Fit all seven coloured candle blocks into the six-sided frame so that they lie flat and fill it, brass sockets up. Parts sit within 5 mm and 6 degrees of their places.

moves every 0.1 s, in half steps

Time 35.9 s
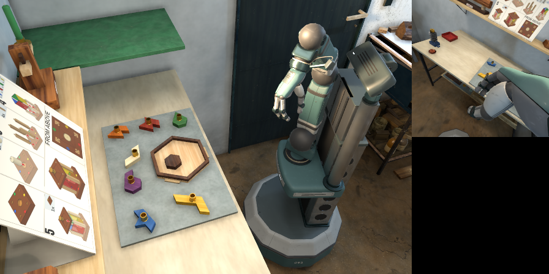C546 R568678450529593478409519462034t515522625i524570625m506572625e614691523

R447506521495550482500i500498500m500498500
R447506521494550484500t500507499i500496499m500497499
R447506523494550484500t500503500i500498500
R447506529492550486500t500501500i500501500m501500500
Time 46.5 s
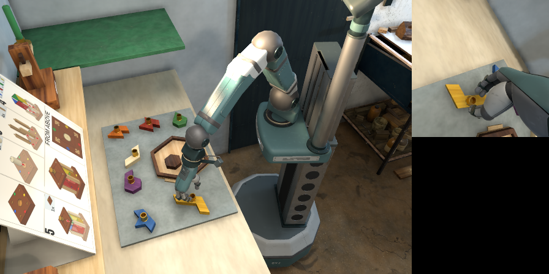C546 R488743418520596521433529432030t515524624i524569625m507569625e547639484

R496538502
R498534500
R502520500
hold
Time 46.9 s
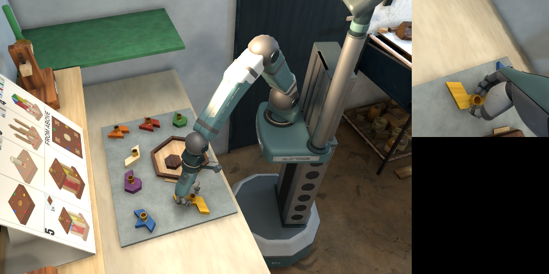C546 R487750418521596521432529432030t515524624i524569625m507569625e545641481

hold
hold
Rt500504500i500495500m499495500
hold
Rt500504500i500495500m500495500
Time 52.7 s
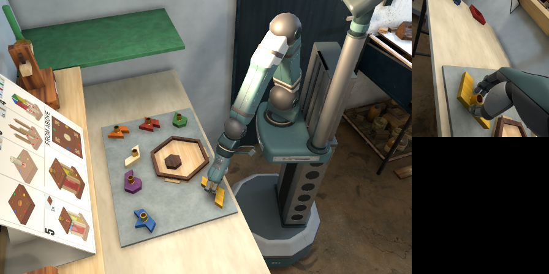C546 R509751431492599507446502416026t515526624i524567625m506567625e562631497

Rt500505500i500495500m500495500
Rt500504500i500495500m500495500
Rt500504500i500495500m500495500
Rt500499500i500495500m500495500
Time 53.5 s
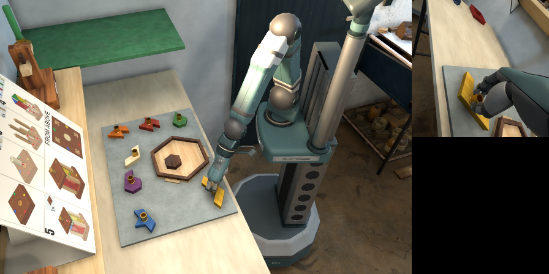C546 R509751431492599507446502416015t515531623i524562625m506562625e562631497

R500502502494510496500i499494499
R498504502486528488500m500494498
R498492504484530486500i499494498
R498470502492518492500
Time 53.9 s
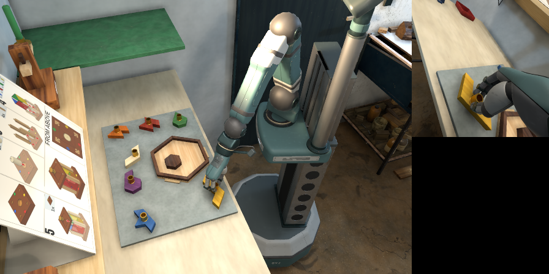C546 R509750431500600500434500425015t515531624i524561625m507562625e563631497

R496452506
R494446512500504500500
R485458532500508500500
R474476557500516500500
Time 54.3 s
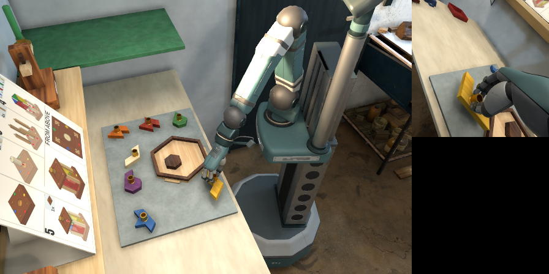C546 R507741436500600500430500428015t515531624i524561625m507562625e569629505

R462490585500524500500
R451494605500530500500
R447494615500534500500
R447494615500536500500
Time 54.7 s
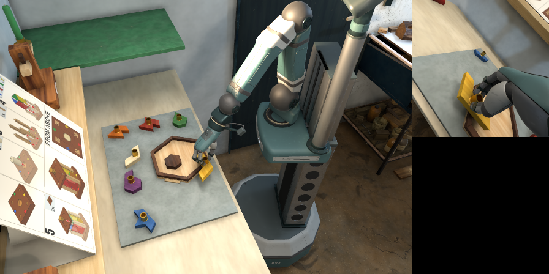C546 R498740456501600499416500445015t515531624i524561625m507562625e573628511

R451494603502532500500
R460496583502524500500
R472498555502516500500
R487500530
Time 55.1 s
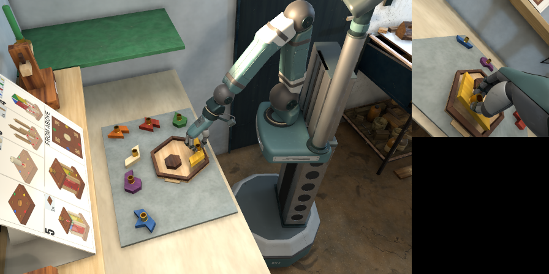C546 R491739469501600499409501459015t515531624i524561625m507562625e575628513

hold
hold
R498498502
R498502504504496502500
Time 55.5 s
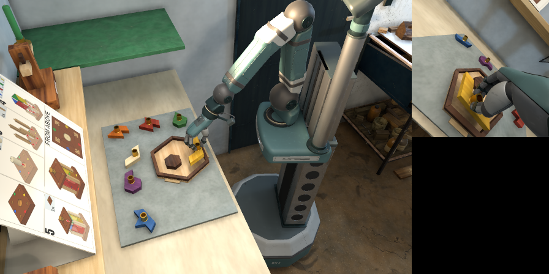C546 R491739470501600500409500459015t515531624i524561625m507562625e576628513

R496506506508490502500
R496512506510488502500
R498516504
R500520502
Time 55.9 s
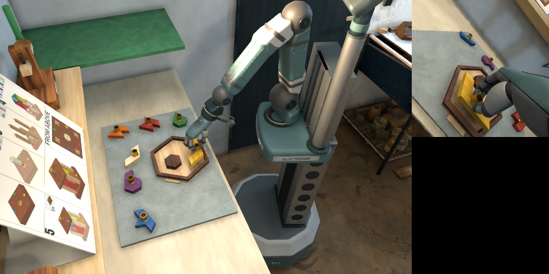C546 R490742471499600505412502453015t515531624i524561625m507562625e573628512

R502522502
R500522500
R502522500
R504520500
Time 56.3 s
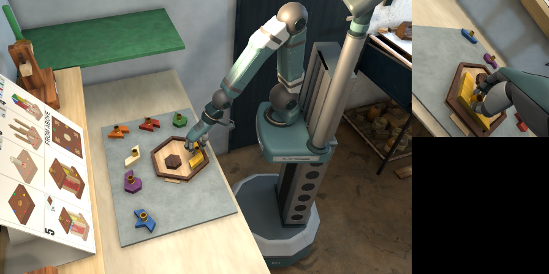C546 R491746471499600505412501453015t515531624i524561625m507562625e570628510

R510520500
R510514500
hold
hold
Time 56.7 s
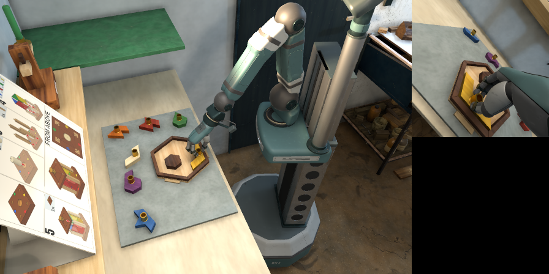C546 R492749472499600505412501453015t515531624i524561625m507562625e568628510

R500500500500500498500
hold
hold
R500502500t501506498i499497499m500497499
R500504500t500501500i500500501m500499500
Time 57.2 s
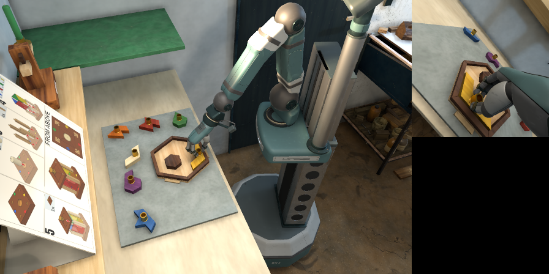C546 R492749471500600505412502453016t515531624i524562625m507562625e568628509

Rt500498500i500502500m500502500
R502500502t500496500i500504500m500505500
R500480502t500494500i500507500m500507500
R496462500i500507500m500506500
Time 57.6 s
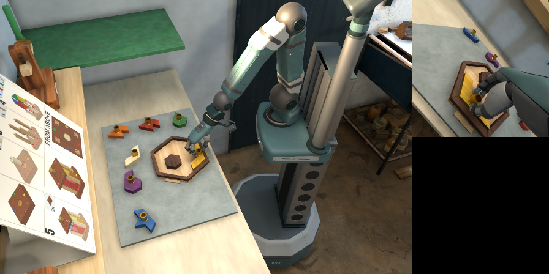C546 R492746472500600505412502453026t515526624i524567625m507568625e569628510

R482460499500504498500t500497500i500504500m500503500
R460474499500506496500i500501500
R426488500502510492500
R398496499504512488500
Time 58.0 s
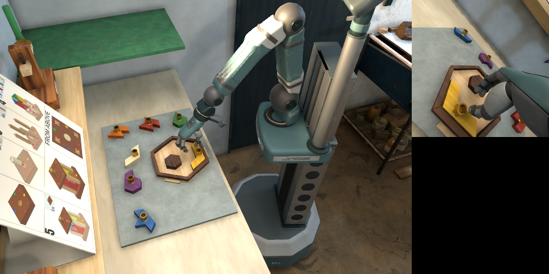C546 R481742471504600506409506458030t515524624i524570625m507570625e567629510

R378502499504514486500
R368502500502514486500
R364502502502514486500
R364502502502514486500
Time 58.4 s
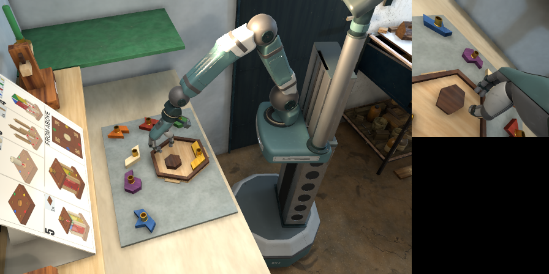C546 R455742471516598507407518468030t515524624i524569625m507570625e545635503

R364502502502512486500
R370502500502510486500
R388502501502510488500
R412500501500508492500
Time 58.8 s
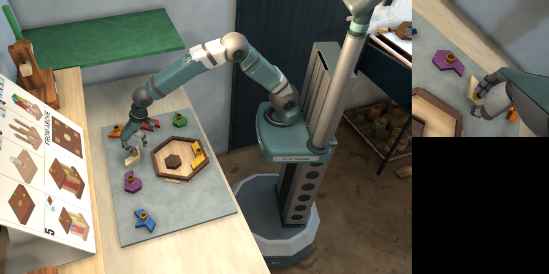C546 R431743471527596507407528475030t515524624i524569625m507570625e523649499

R450498503500504496500
R482498501
hold
hold
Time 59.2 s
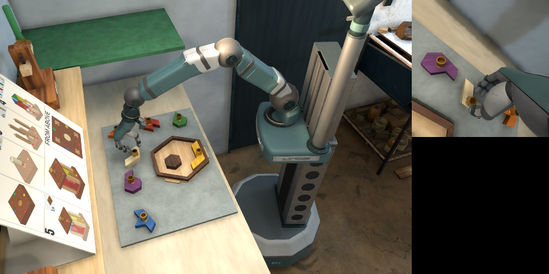C546 R427742471529596507407529476030t515524624i524569625m507570625e518653498

R500500500
R500504500
R500516502
R500530504
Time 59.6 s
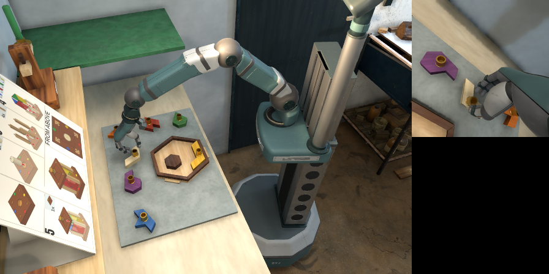C546 R426744471528596507407529476030t515524624i524569625m507570625e518654498

R500538504
R500534502
R500520502
hold
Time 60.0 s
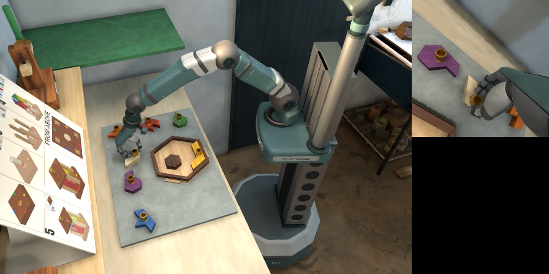C546 R426750472528596507407529476030t515524624i524569625m507570625e516656498

hold
hold
Rt500505500i500495500m500495500
hold
Rt500505500i500494500m500495500
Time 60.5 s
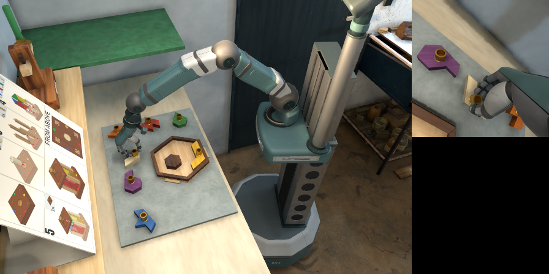C546 R426750472528596507407529476022t515528624i524565626m507565625e516656498

Rt500504500i500494500m500495500
Rt500499500i500494500m500495500
Rt500502499i499499499m499499499
Rt501509498i499498499m499498499
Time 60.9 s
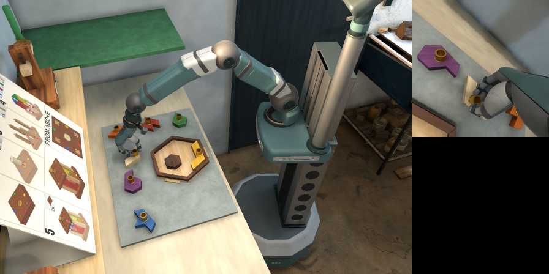C546 R426750472528596507407529476020t515527624i524562625m506563625e516656498

Rt502515496i499497498m499497498
R500492500498504500500i499495498m500496498
R500480502498510498500t501513497i499494498m500494498
R498474508494524492500t500507498i499495499m500495498
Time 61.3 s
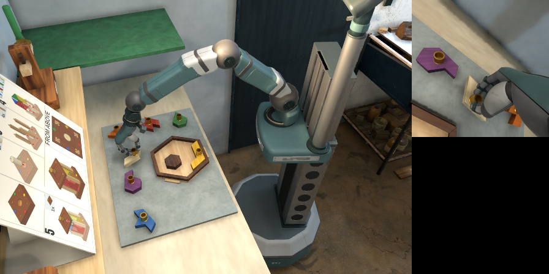C546 R426747472530595505407530481016t515532624i524562625m506564625e516655498

R494478514490546484500
R491486520487566478500t500507498
R489488524485582476500t500509498i499494499m500494498
R491488526487590474500t500511497i499494498
